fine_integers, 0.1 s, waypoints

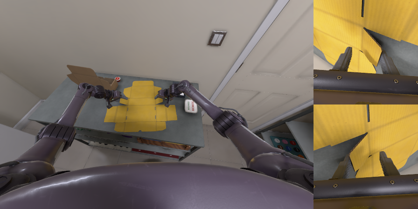R 645 -29 45, 33 44 -83, -1 89 46, 56. L 641 261 44, 35 -43 -83, -2 88 -47, 55. Base. Head -1 55. Camera 130 0 707, 57 -1 -82, -1 -100 0
64545,-2927,4461,1017,27248,6731,5566,64135,26051,4445,-1423,27168,-6694,5513,0,0,0,-146,9584

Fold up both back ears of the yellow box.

64575,-927,6961,901,27347,6194,4470,64106,24052,6945,-1424,27163,-6728,4515,-1,5,0,-129,9587
